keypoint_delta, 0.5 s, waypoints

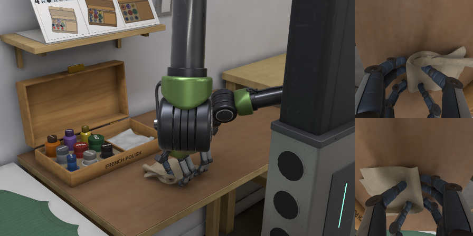R 52 687 1237, -14 99 -9, 75 5 -66, 30, tips 0 -24 145, 12 23 146, -12 23 146. L 7 688 1181, 7 99 15, -76 -4 65, 31, tips 0 24 145, 12 -24 146, -12 -24 146. Base. Camera 1527, 0 39 92, 100 -1 0

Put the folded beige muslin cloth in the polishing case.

R495501505523501480479499519t500526489i500478493m500478493 L495501504523502480476499520t500471488i500524492m500524492 B500500500
